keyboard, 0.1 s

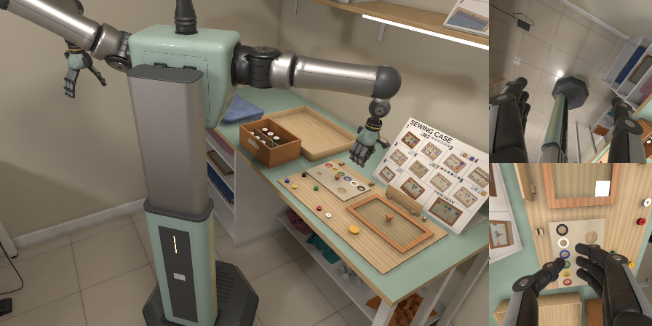R 495 769 1166, -9 100 -3, -84 -9 -53, 16, tips 0 -17 145, 23 16 146, 0 16 147, -23 16 146. L -639 547 1340, 0 100 0, 65 -1 76, 126, tips 0 76 145, 23 -74 147, 0 -74 147, -23 -74 147. Base. Camera 917, 1 56 83, 100 -2 0

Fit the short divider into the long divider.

R> d19 s15 x1
